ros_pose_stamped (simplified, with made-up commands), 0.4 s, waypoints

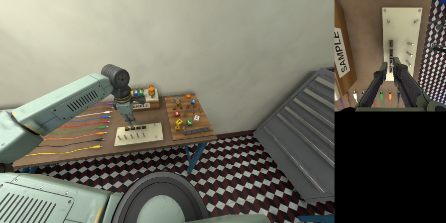R 603 126 74, 0 0 -100, -100 -2 0, 14. Base. Head -7 47. Camera 235 -9 517, 68 -8 -73, -12 -99 0
pose: {position: {x: 0.6034, y: 0.1255, z: 0.0736}, orientation: {x: -0.716, y: 0.698, z: 0.001, w: 0.002}}
gripper: {position: 0.0140}
base: {forward: 0.0000, left: 0.0000, turn_left: 0.000}
head: {pan: -0.119, tilt: 0.819}

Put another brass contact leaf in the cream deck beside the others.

pose: {position: {x: 0.6489, y: -0.0064, z: 0.0781}, orientation: {x: -0.716, y: 0.698, z: 0.001, w: 0.002}}
base: {forward: -0.0001, left: 0.0002, turn_left: 0.000}
head: {pan: -0.119, tilt: 0.817}
